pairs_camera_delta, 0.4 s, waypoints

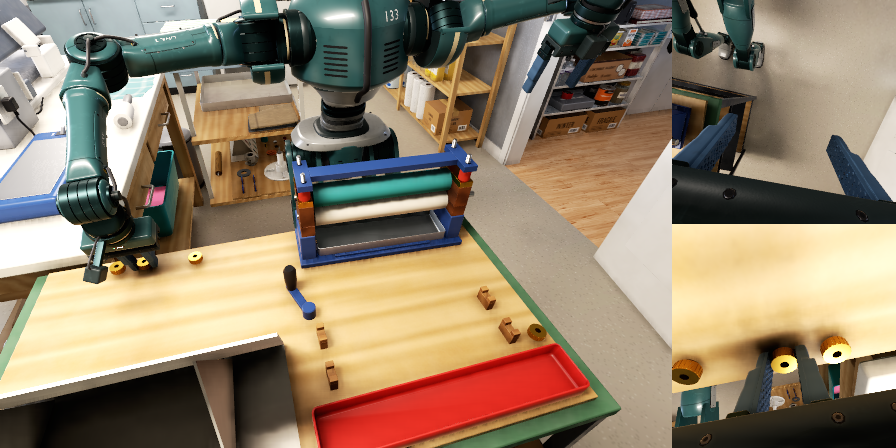R -380 75 709, -6 52 85, -97 17 -18, 25. L 443 -290 739, -6 57 82, 97 -17 19, 94. Base. Camera 548, -1 -75 -66

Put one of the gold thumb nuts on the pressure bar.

R: position x=+84 y=-98 z=-59 rotation rx=+0.1 ry=+0.6 rz=+0.7 grip=-9 | L: rotation rx=+0.0 ry=-0.1 rz=-0.1 | base forward=+0 left=+0 turn_left=+0.0
